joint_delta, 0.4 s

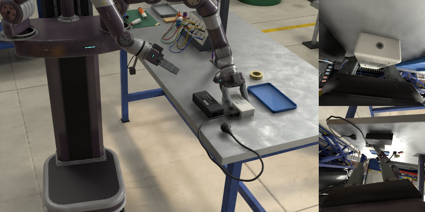R joints -59 43 21 85 -34 -28 -4, 323 373 191, 18 82 -55, -94 -3 -35, 48. L joints 72 68 14 76 -87 -39 33, 351 642 25, 70 12 -71, -19 98 -1, 69. Torso joints 749. Camera 1734 -12 955, -82 19 -54, 22 98 2

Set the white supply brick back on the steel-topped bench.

L500504501498501500499525
